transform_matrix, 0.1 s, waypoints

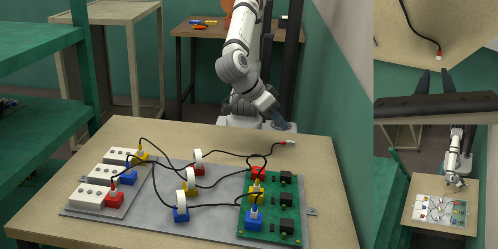R 416 123 74, -18 63 -75, -91 -41 -12, 23. Base. Camera 1337 72 519, -87 -21 -45, -23 97 0
matrix: 0.382 -0.906 -0.182 0.416 -0.659 -0.406 0.633 0.123 -0.648 -0.122 -0.752 0.074; gripper: 0.023
base: 0.000 0.000 0.000

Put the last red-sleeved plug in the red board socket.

matrix: 0.263 -0.941 -0.213 0.408 -0.631 -0.335 0.700 0.131 -0.730 -0.050 -0.682 0.050
